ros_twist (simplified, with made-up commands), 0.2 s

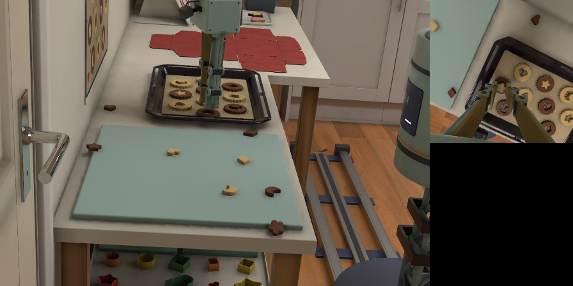R 629 53 849, -1 1 -100, 32 -95 -1, 26. Camera 685 1638 1399, -4 -92 -39, -100 2 7

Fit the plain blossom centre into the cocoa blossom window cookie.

twist: {linear: {x: 0.001, y: -0.004, z: 0.000}, angular: {x: -0.01, y: 0.00, z: -0.01}}
gripper: {position: 0.024}
